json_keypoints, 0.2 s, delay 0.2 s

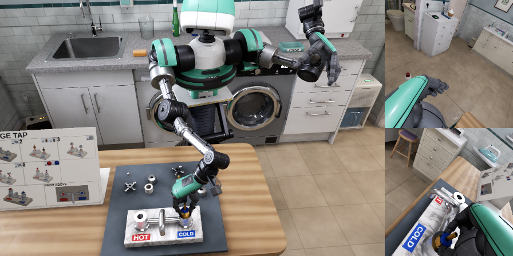R 649 -282 108, 8 -2 -100, -18 -98 1, 10, tips 16 28 124, 17 62 126, 7 45 63, -10 43 56, -22 41 51. L 525 191 480, 43 -65 -63, -72 -67 19, 96, tips 15 12 123, 21 -106 124, 4 -106 125, -13 -107 122, -28 -104 102. Base. Camera 1210 -414 923, -75 22 -63, 28 96 -1
{"right": {"points": [640.0, -279.7, 227.9, 652.1, -267.3, 108.2, 646.7, -297.2, 108.4], "thumb": [15.9, 28.1, 124.2], "index": [16.7, 62.2, 125.8], "middle": [6.6, 44.8, 63.1], "ring": [-10.0, 43.2, 55.8], "little": [-21.7, 41.4, 51.3]}, "left": {"points": [473.5, 269.2, 555.8, 483.4, 152.9, 491.5, 567.1, 230.1, 469.3], "thumb": [15.0, 12.0, 123.1], "index": [21.1, -105.6, 124.2], "middle": [4.0, -106.2, 125.3], "ring": [-12.6, -106.9, 121.5], "little": [-28.1, -104.4, 102.2]}, "base": [0.0, 0.0, 0.000]}

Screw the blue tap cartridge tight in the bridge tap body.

{"right": {"points": [643.3, -286.3, 228.9, 646.5, -267.0, 109.2, 658.0, -299.5, 109.3], "thumb": [15.2, 24.7, 124.3], "index": [15.3, 65.1, 126.0], "middle": [6.5, 44.3, 63.7], "ring": [-10.3, 42.7, 55.9], "little": [-21.0, 40.5, 52.1]}, "left": {"points": [473.6, 269.1, 555.8, 483.5, 152.8, 491.4, 567.1, 230.1, 469.3]}}
